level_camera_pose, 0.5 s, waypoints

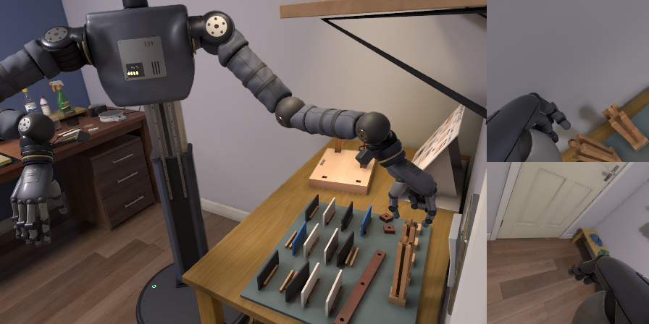R -467 412 640, 0 100 0, 12 0 -99, 96, tips 15 -12 123, 21 106 124, 4 106 125, -13 107 122, -28 104 102. L 341 470 646, 0 100 0, -79 0 61, 29, tips 15 -16 124, 15 -77 125, 6 -44 74, -10 -40 66, -21 -39 60. Base. Camera 664, -4 42 91, 100 9 0
R383603410500600500512500401096t500500500i500500500m500500500r500500500l500500500 L585617411500600500421500561029t500500500i500500500m500500500r500500500l500500500 B500500500

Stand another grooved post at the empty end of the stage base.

L585627412499600500421500561018t500492500i500508500m500500499r500500499l499500500
